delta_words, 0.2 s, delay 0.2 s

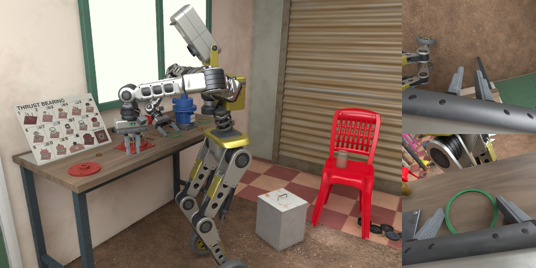R -177 576 1827, 66 59 -46, -57 0 -82, 107. L -246 409 1076, 0 100 0, -91 0 -41, 24. Base. Camera 591, 0 31 95, 100 0 0

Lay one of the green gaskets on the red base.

R left 11 up 50 near 12 close 3 L right 0 B500500500
